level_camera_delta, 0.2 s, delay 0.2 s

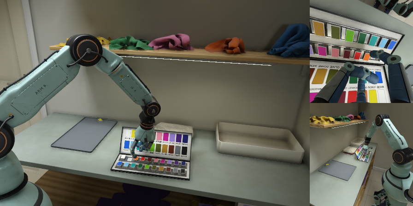R -49 600 903, -15 99 8, -90 -17 41, 46, tips 0 28 102, 28 16 147, -28 16 147. Base. Camera 1476, 1 36 93, 100 -2 0

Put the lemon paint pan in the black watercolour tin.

R415499506500535501499t500500500i500500500m500500500 B500500500
